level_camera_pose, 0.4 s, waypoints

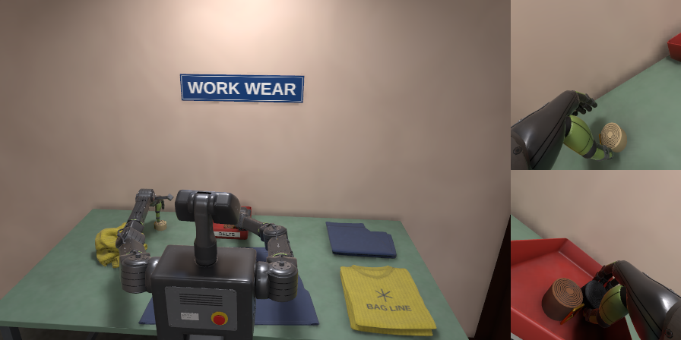R -76 957 1657, -1 86 51, -2 -51 86, 50, tips 14 14 124, 21 79 126, 4 78 125, -12 71 122, -28 73 109. L -477 908 1657, 1 98 22, 4 21 -98, 82, tips 15 2 125, 21 -95 126, 4 -95 126, -12 -96 122, -27 -94 107. Base. Camera 994, 0 37 93, 100 0 0
R481739664499586551498449586050t500500500i500500500m500500500r500500500l500500500 L381727664501598522504521402082t500500500i500500500m500500500r500500500l500500500 B500500500

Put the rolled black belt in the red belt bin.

R481739664499587550498450587054t500496500i500503500m500503500r500504500l500504500 L381730664501598522503522402077t500493501i500502501m500502500r500501500l499497499
